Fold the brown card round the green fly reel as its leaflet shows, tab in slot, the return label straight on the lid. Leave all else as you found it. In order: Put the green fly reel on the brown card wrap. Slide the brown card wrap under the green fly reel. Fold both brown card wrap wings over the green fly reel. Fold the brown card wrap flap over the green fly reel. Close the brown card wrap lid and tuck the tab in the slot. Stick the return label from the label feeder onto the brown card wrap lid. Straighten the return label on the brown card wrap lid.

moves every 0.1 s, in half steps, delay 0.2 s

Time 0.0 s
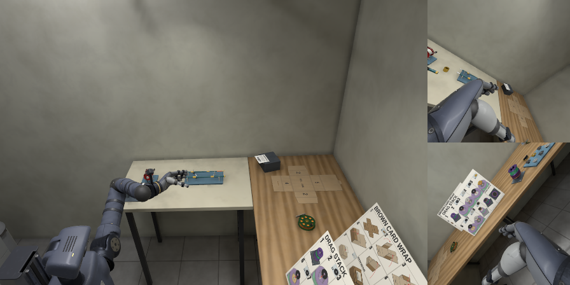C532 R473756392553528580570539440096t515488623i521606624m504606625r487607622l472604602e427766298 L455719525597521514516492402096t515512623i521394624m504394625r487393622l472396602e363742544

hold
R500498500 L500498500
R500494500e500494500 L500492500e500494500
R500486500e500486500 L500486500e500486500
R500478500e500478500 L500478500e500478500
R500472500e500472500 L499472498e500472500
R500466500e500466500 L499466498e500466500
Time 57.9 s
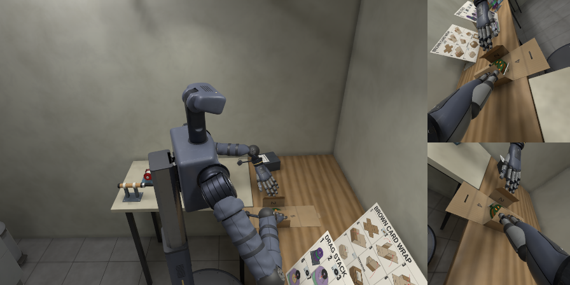C532 R557783496511599494537502593029t555604575i527644596m504651604r483645597l460623585e536727396 L556782575511599507460498592030t556396574i527356597m504346602r483355597l460377585e467729610

Rm500502498 Lm501501501
Lm501500500
Rm500499500
R502502499503500501500m500499501 L497500499m501501502
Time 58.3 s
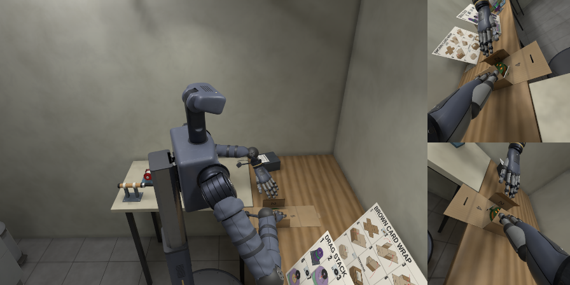C532 R557783498512599495536500593031t555604575i527644596m505655600r483645597l460623585e536727397 L556783573511599505460500592030t556396574i527356597m504346600r483355597l460377585e467730609

R506510499515494503500 L492500493500498500500
R514518502529490503500 L488500486500496500500
R522520507536490504500m500499501 L484500481500494500500
R526518516537490506500m499499501 L484500481500494500500
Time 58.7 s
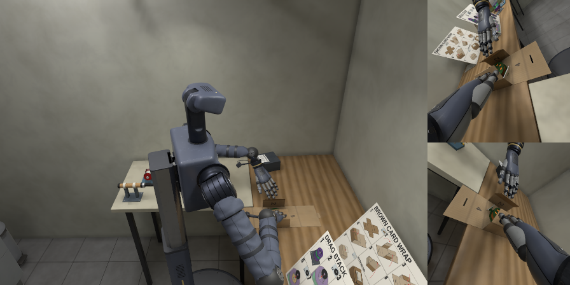C532 R558784498511599500535496594030t555604575i527644596m505654600r483645597l460623585e536726396 L555783573511599505459500591030t556396574i527356597m505346602r483355597l460377585e466730609

R527520522537490506500m499499502 L484500481501494502500
R530522528536490504500m500499502 L486500485
R528522533534492505500 L490500489500498500500
R530518541533492508500m500500501 Lm500500499
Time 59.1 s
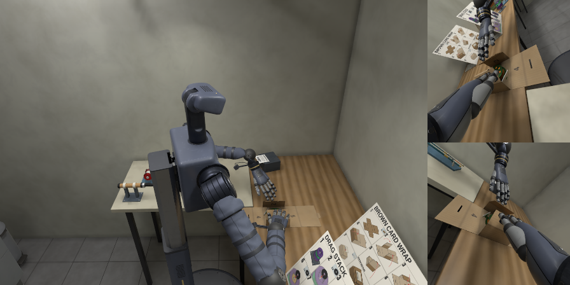C532 R562788502506596527528472592030t555604575i527644596m504653602r483645597l460623585e538723393 L551783569511599505455500589030t556396574i527356597m505347602r483355597l460377585e462730608

R532514558529492508500m500501500
R535508572524492508500r500499501
R528502578514492506500m500502498 Lm500501501
R523498571505494502500m500500499r499500500 Lm499500500
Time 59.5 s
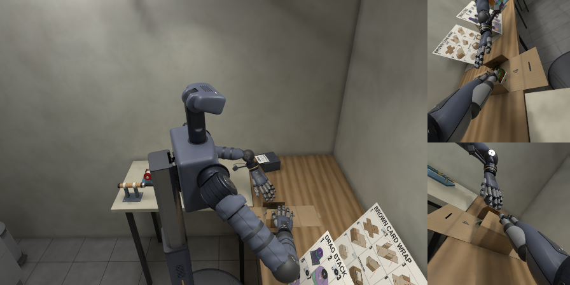C532 R569792512500587549524452584030t555604575i527644596m504654602r483645597l460623585e552718403 L550783567511599506454500589029t556396574i527356597m505347602r483355597l460377585e461730608

R514496563498498501500t501500500m500502497r500501500
R508498552496500500500m500499500 L499500503m500500501
R504508529494500501500t499501500 L497500520
R502518508491500500500t499501500m500499501 L494500537
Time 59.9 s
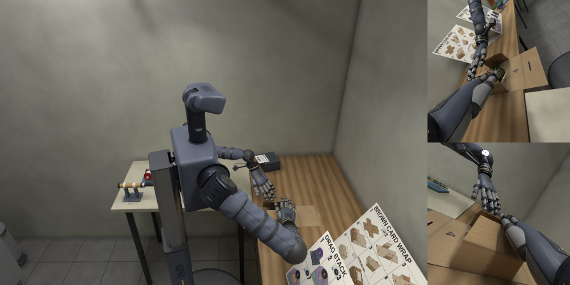C532 R574792527495584554522448582030t556604575i527644596m504654602r482645597l460623585e560718418 L550783568511599505455500589029t556396574i527356597m504347602r483355597l460377585e461730608

R501526497491500500500 L495500547505500502500
R500528496t501500500i500499501 L498502553509500504500
R498522496498500501500t501500500 L504512552510500506500m500500499
Rt501500500 L505522545510500506500
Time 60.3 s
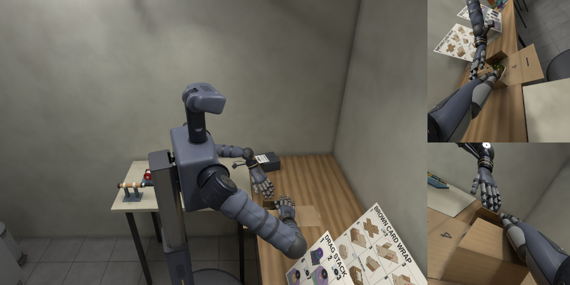C532 R574795531495587550522452585030t555604574i527644596m504654601r483645598l460623585e561719423 L549783574510599507455499589030t556396574i527356597m504347603r483355597l460377585e460727611

Rt499500500m500499501 L504518525
hold
Rt497501500m500499501 L500500500
R500500500t498501500m500499502
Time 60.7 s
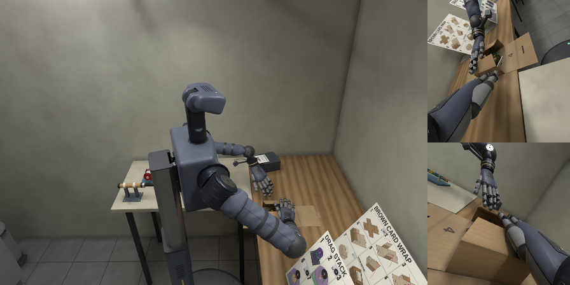C532 R574797530495587549522453585030t557604574i527643597m504653602r483645598l460623585e561720424 L550786584507599513455492589029t556396574i527356597m504347602r483355597l460377585e462726612

Rt498501500m500500501
Rt501499500
hold
Rt502499500m500501499
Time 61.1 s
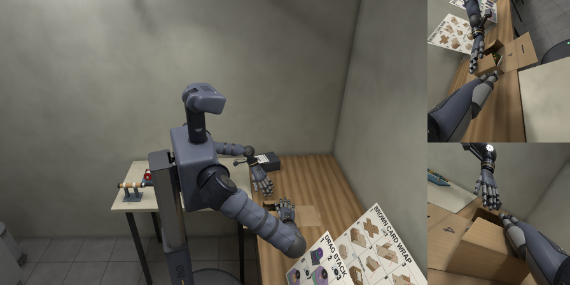C532 R574797530495587549522453585029t554605574i527643597m504653602r483645598l460623585e561720424 L550786584507599513455492589030t556396574i527356597m504347602r483355597l460377585e462726612

Rt502499500 L497500499501498502500
R498508496498502501500t503499500 L469502505503492501500e467492501
R496514493 L427504510507484501500e426472509
R496520493498502496500t503499500 L400508502506482499500
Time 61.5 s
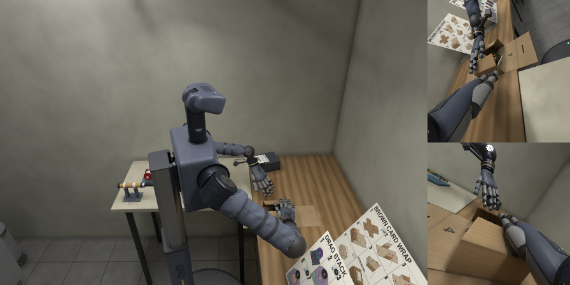C532 R574797530495587549522453585030t556604574i527643597m504655601r483645598l460623585e561720424 L550786584506599513454491588030t556396574i527356597m504347602r483355597l460377585e462726612

R498522496498502492500t500500501m499499501 L395512484504486494500
R500518500 L395516470503490492500
Rt498501500m500499501 L398516467503492492500e408454486
R501514497 L400520466503492492500e408460473
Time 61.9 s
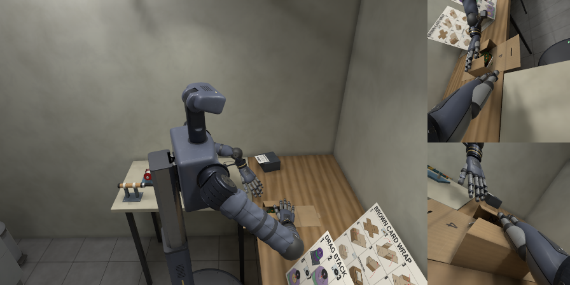C532 R574800529497587549523453585032t559603574i527644596m504656600r483645598l460623585e559722424 L531788584506598517444489582030t556396574i527356597m504347602r483355597l460377585e443718614

Rm500498502 L401524465503492492500e410466460
Rm500497503 L418538454505496493500e423496441
Rt498500501m500496504 L443558441509502491500e440530423
Ri501498502m500495505 L468556447509506491500e465538430
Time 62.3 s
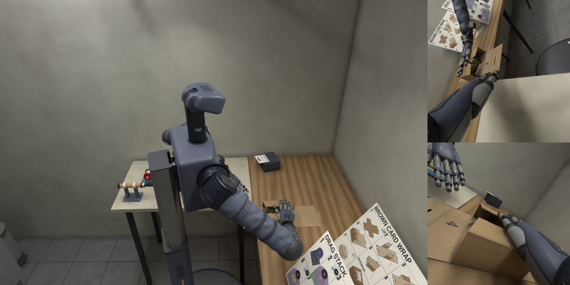C532 R574800529498588548522453586032t558603574i526644596m504656599r483645598l460623585e559722424 L510792576512597519439492579030t556396574i527356597m504347602r483355597l460377585e424708609

Rt497500501i501498503 L487536466
L497518486502502499500
Rt498501500i500498502m500495505
Rt498501500i500499501 L502502499
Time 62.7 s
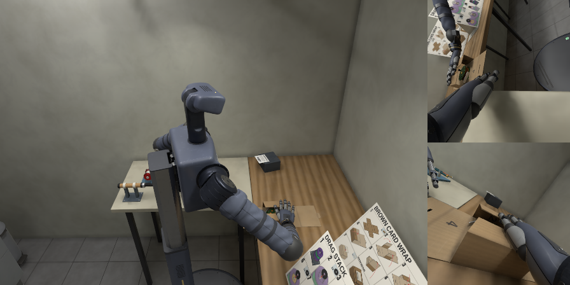C532 R574800529498587549523453585030t555604575i527644596m504654600r483645598l460623585e559722424 L501802566518595524440491579030t556396574i527356597m504347602r483355597l460377585e415714596

Rm500495505
Rt501500500i499498501m500494507
Ri499499501
Ri499499501m501494507
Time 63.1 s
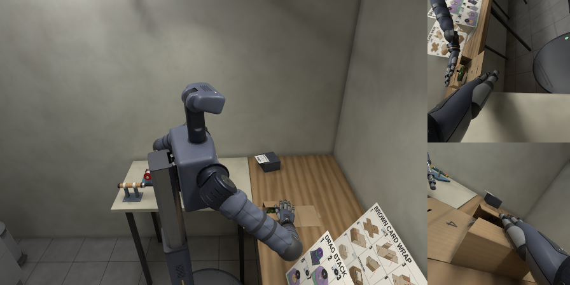C532 R574800529498587549523453585029t553605575i527644597m504654600r483645598l460623585e558723424 L501803566518595524440491580030t556396574i527356597m504347602r483355597l460377585e415715595

Rt501500500i500498502m501495506
Rt501499500i500499501
Rt499500500m501495506 L504500503
Rt497501500i500499502
Rt494502500
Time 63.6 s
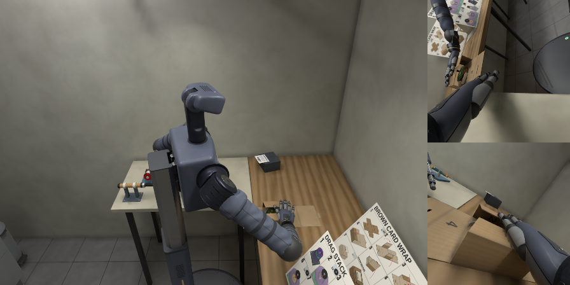C532 R574800529499587549523452585030t558603574i527643597m504654601r483645598l460623585e558723423 L501803566518595524440491579030t556396574i527356597m504347602r483355597l460377585e415715595

Rt498501500i499499501
Rt501499500i499500500
Ri499499500 L507502501
Rt503499500i499499501m500494507 L526502498
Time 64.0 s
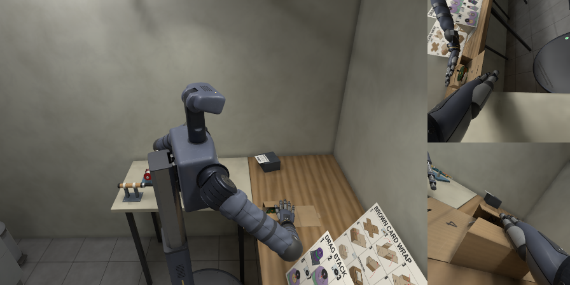C532 R574800529498587549523453585029t553605574i527643597m505654601r483645598l460623585e558723423 L501803566518595524440491579030t556396574i527356597m504347602r483355597l460377585e415715595

Rt503499500 L541502497
L545496500500498500500r499500500
Rm500495506 L540484500
Rt500500501 L534468501m496496497
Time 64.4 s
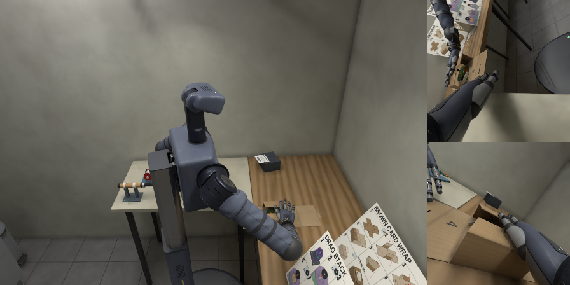C532 R574800529498587549523453585030t556604574i526644597m504654601r483645598l460623585e558722424 L506803565518595524440491580028t556396574i527356597m509350604r483355597l460377585e418718595

Rm502496505 L527456500501498497500m495494495r500501501
Ri501499502m502494506 L526448498501496493500m493494494
Rm502493507 L529446499501492488500m492498497e485502483
Ri501499501m503494507 L535446498500492487500m492499499r500502502e488508477
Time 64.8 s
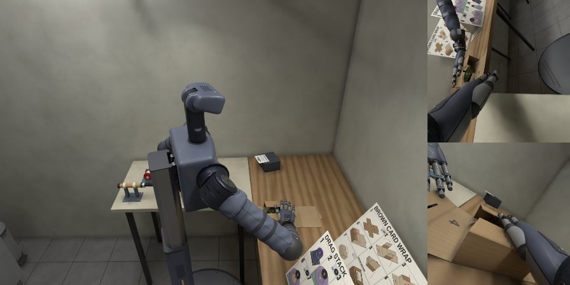C532 R575800529498587549523453585031t556603575i526644597m503655601r483645598l460623585e559722424 L512796565519595525441491580029t556396574i527356597m511348604r482354596l460377585e420720596

Ri501496504m503493507 L544448498502492486500m491497497
Ri500495505m503494506 L555454497502494486500
Rt500500499i501500499m503493506 L562464498502494486500m493497495r501501501
R496516500497498499500i501501497 L560476499500494487500m492497496r503501502
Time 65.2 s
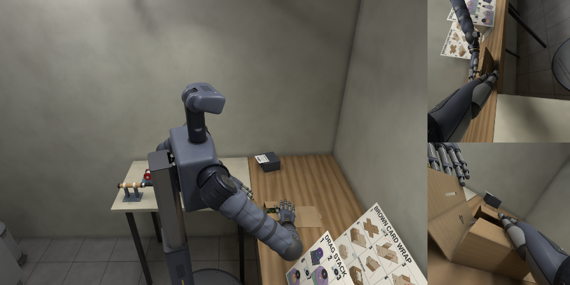C532 R575800529498587549523452585029t556603575i526641600m504653602r483645598l460623585e559722424 L520785564528592526436497577030t556396574i527356597m505347603r481355597l460377585e419721593

Rt500500499i501502496 L555488499500494487500m491496494
Rt499500500i501502496m502493506 L550496497500494487500
Rt502500500i501502496m502493507 L546504497501494488500m489495493
Ri500501495 L540514500503494487500
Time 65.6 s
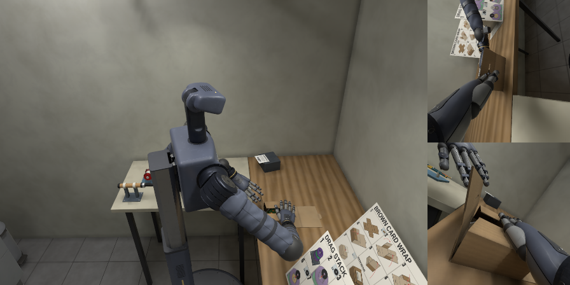C532 R575800529498587550523452585028t555604574i527642599m504652602r483645598l460623585e559722424 L532781564535589529434501575028t556396574i527356597m510349606r477353594l460377585e425728589

Rt501500500i500502494m502494507 L532526502504496487500m488494491r510505506
Rt498500500 L520532503505500488500m491495491r508505506
Rt498500501i500499502 L510528506507502487500m494496492r501500500
Ri500500503m502495506 L504526507509502487500m495497494r497499499
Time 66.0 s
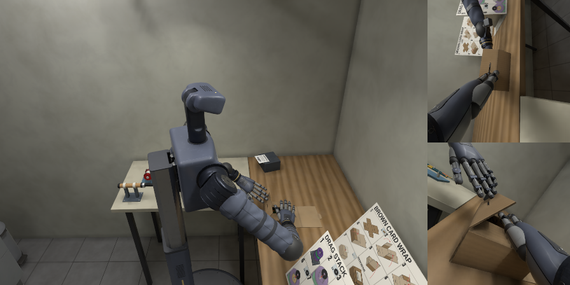C532 R575800529498587549523452585029t557604574i527643595m504653602r483645598l460623585e559722424 L540784563543585531433506574030t556396574i527356597m501346602r484356599l460377585e428734585

Rt499500501m502495506 L498524505509502487500m497498494r497499498
L496520506508504489500m499498495r499499499
L498520505508504489500m501499496
Rm502495505 L505524504509502491500m503501499
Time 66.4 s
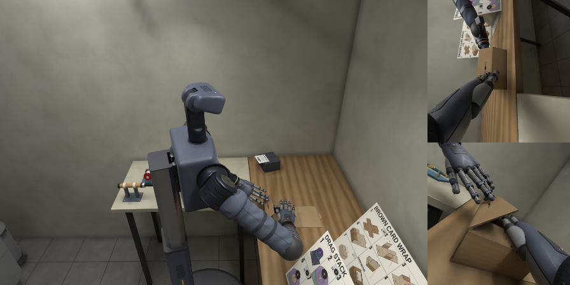C532 R575800529498587549522452585029t555604574i527644597m505653602r483645598l460623585e559722424 L541788564553578534436509577032t556396574i527356597m494341594r482356598l460377585e427733584

L507526501506502495500m504502501
Rt501500500 Lm505502503
L502510504503500501500m508503505
L501506502m507504507
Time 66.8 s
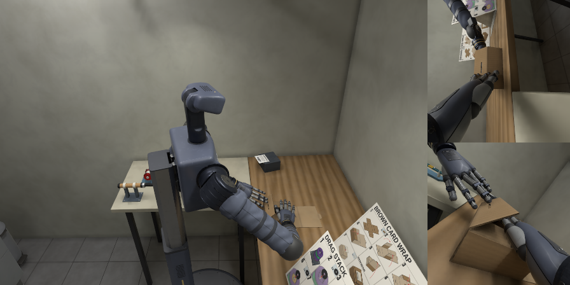C532 R575800529498587549522452585029t555604574i527643597m505653602r483645598l460623585e559722424 L542792565559572536439510578033t556396574i527356597m494341589r481354596l460377585e426733584

Rt501500500m501495506 Lm509504508
Lm509505509
Rt499500500 Lm509506510r501501501
Rt497501501m501495505 Lm510506510
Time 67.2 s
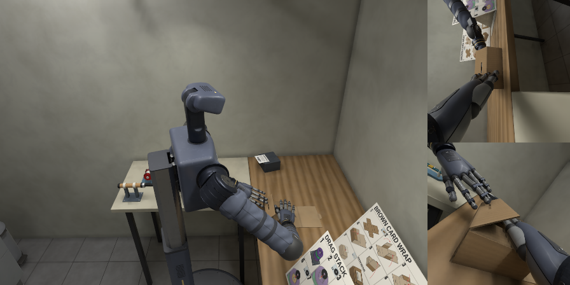C532 R575800529498587549522453585030t556604574i527644597m505654602r483645598l460623585e559722424 L542792565560572536439511578033t556396574i527356597m498341591r482355597l460377585e427733584

Rm501496504 Lm509506510
Rt496501500m501495505 Lm510506509r500500499
Rt501499500 Lm511506508
Rm501494506 Lm511508511
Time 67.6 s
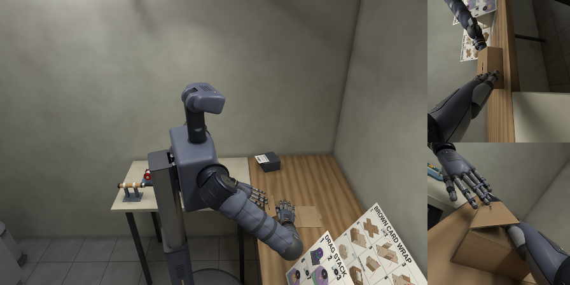C532 R575800529498587549522453585029t554605575i527644597m505654602r483645598l460623585e559722424 L542791565560572536439512578032t556396574i527356597m500341595r483356598l460377585e427733584

Rt502499500 Lm512510511
Lm511513514
Rm500495505 L499508503m511513514r500500501
Rm499496504 Li500499499m509515514
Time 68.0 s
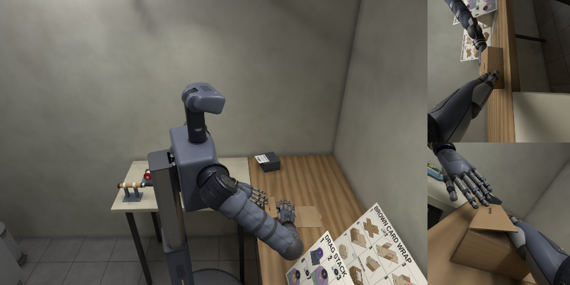C532 R575800529498587549522453585029t554604574i527643597m505652603r483645598l460623585e559722424 L542791565560572536439512578031t556396574i527356597m504344599r483356597l460377585e427733584

Rt501500500m499499502 Li499500500m509510509
Rm499500501 Lm509509508
Rm499500500 Lm509509507
Rt502499500m499498501 Lm508509506r499500499
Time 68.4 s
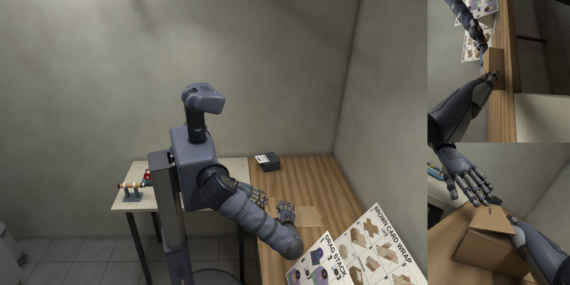C532 R575800529498588548522454586028t555604574i527643597m505650606r483645598l460623585e559721424 L542791564561572535439513578029t556396574i527356596m505347603r483356598l460377585e427733584

Rm499499501
R504504503498502496500m499501499 L504514507506502508500i500499499m508512509
R517492503495502489500t501500500m500502498 L511516508505504506500i501499499m508510508r500499500
R530480502490506489500m500502498 L511518508505504506500m508511509
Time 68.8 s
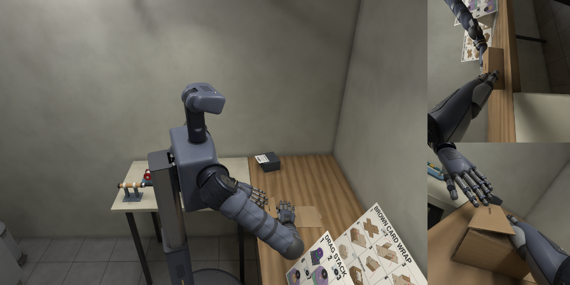C532 R575800529498588547522454586028t555604574i527643597m504650605r483645598l460623585e559721424 L542791565560572535439513579030t556396574i526355596m505346600r482356597l460377585e427733584

R540468500485512492500t501500500m500502498 L504518507i500501501m508510509
R537462497484514495500m500502498
R531460495485514497500t499500500 Li501502502m507510510
R529460494486516498500t498501500 Lm507510511
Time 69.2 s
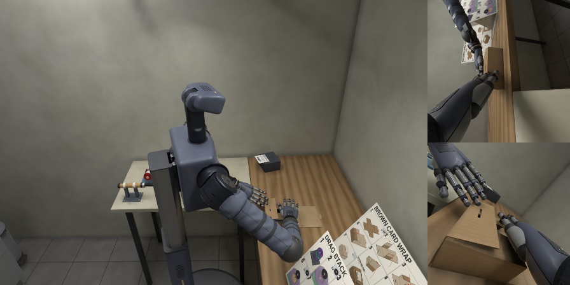C532 R581796529506592538524462589030t557603574i527643597m504653603r483645598l460623585e558722422 L543792565562572532442514580031t556396574i526353593m505346599r482355597l460377585e429732589

R529458496485516501500 Li502504504
R533446494483518502500 L502514504i502505505
R539424489484520504500t501500500 Lm506511511
R541412484483522506500 L505514504i502506507m506511511
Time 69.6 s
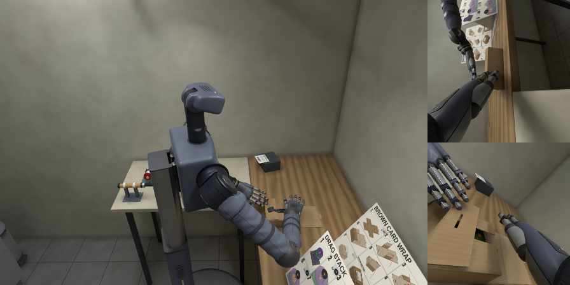C532 R587787527510596527534472590030t556604574i527643597m504654602r483645598l460623585e555724419 L543792565562572532442514580031t556396574i526354593m505346601r482355597l460377585e429732589

R542410481484524508500 Lm506511511
R529436487488518508500t499500500 Li502506507m506511511
R515472495t498501500 Li503505506m506510510
Lm505509509
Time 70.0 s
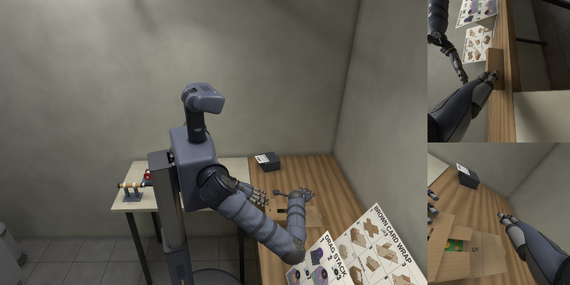C532 R595768522509599514550484585030t557603574i527643597m504654602r483645598l460623585e559719418 L544792565562572531443514581030t556396574i526355594m505348603r482355597l460377585e430732590

Rt499500500
Li503506507m505509509
Li503507508m505508509
hold
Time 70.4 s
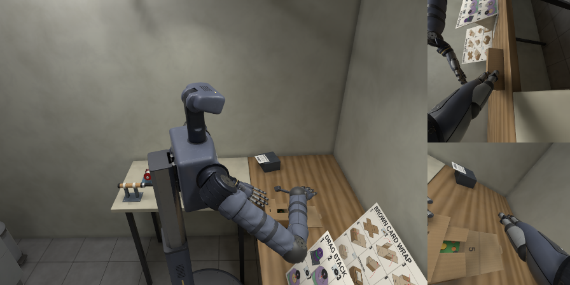C532 R596766522508599513552485584029t555604574i527643597m504654602r483645598l460623585e560717418 L544792565562572531443514581030t556396574i526355594m505347603r482355597l460377585e430732590

R506506504 Li504508509m505509509
Lm504513512
Li504508508m504507507
Lm504507506
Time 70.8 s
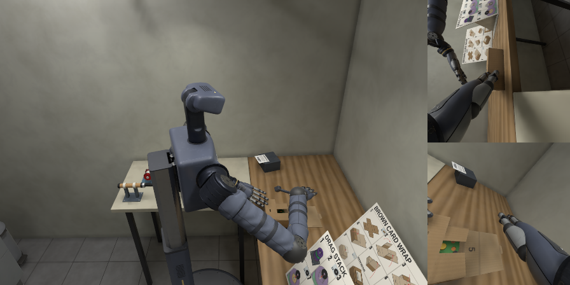C532 R596767522508599513551485585030t556603574i527643597m504654602r483645598l460623585e560718418 L544792565562572531443515581029t556396574i526355595m505348604r482355597l460377585e430732590

Li504508508m504506505
hold
Rt508494503i498496504m500494506r500499501 Li504509509m503506505
Rt522471519i494486514m499462522r500480515l500494506 Lm503506505
Rt515441537i491477519m500413512r503434521l505462519 Li504510510
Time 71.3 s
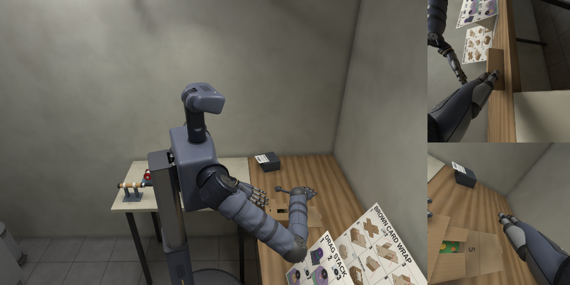C532 R596767522508599513551485585030t556603574i527643597m504654602r483645598l460623585e560718418 L544792565562572531443515581029t556396574i526355595m505348603r482355597l460377585e430732590

Rt483418545i491470520m502406474r506405489l515426503 Lm504505506
Rt445416531i495476513m503438454r507425453l517429469
Rt446443512i498486507r503466454l506460458
Rt469470499i499495502l506490474 Lm504506506
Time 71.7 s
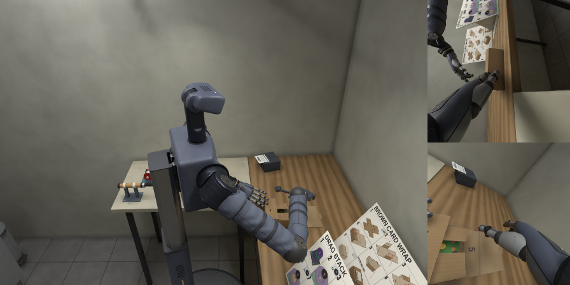C532 R596767522508599513551485585031t572546612i518620617m504565613r487574616l473579604e560718418 L544792565562572531443515581030t556396574i526355595m505348602r482355597l460377585e430732590

Rt489488497m500498493r500499493l503500491 L502510504508498507500i498496497
Rt494496498m500499495r500500495l501501496 Li498498498
R503502501498502501500t495504501i500496501 Li498494494
R515506508496508502500t497512501i500488502 Li497495494m507508509
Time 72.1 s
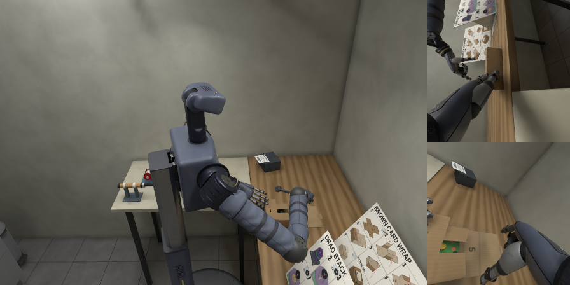C532 R596767522508599513551485585071t520489624i515606623m506544578r490540570l478538562e560718418 L544792565562572532442513581027t556396574i530363604m503345600r482355597l460377585e430732589

R528512515495516503500t499515500i500488501 Li497496495m507509509
R534516519493520504500t500511498i500487495e509506540 Li497497496
R536518518492522502500t500509493i500488489e509504545 Li498498498m508509510
R536516518492522502500t501511486i501487483 Li498499499m508510510
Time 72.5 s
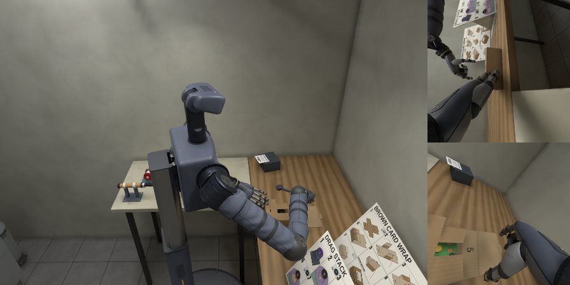C532 R599768524507599510557488582054t515500625i515595625m506543575r490540566l478539560e561719422 L544792565561572533442513581030t556396574i528358597m502345600r482355597l460377585e430732589

R534516519493522504500t501510485i501489488 Li498499500
R534516519493522504500t501509489i501497494 Li498499499m509510510
R536516518493522504500t500504495i500498499 Lm509510510
R536516518492522502500t500503499 Li499502502
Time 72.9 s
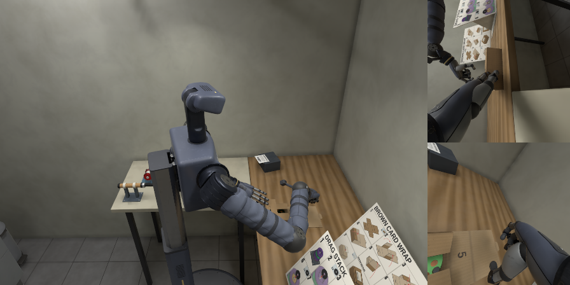C532 R606772527506600503569494572031t516514611i516577609m506543575r490540566l478539560e563719431 L544792565562572533442513581030t556396574i527356596m502346601r482355597l460377585e430732589

R535516520490522503500t500502499i500497499m500500499r500500499 Li500499499m509510510
R535516520491520505500t500501500i500499500 Li500498497
R537518519493520504500 Li500498497m510510510
R538524517492522502500
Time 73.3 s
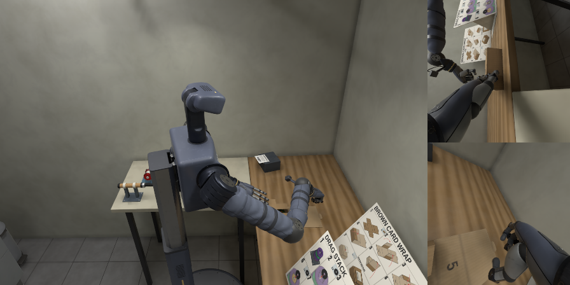C532 R613775531503600497580500560025t516519606i516575607m506543574r490540566l478539560e563720443 L544792565562572533442513581029t556396574i526357598m503346601r482355597l460377585e430732589

R535530516492522502500 Li500499497m510511511
R527544513495516503500 Li500498496
R519556511496512502500 Li500498496
R512564505 Li500498495
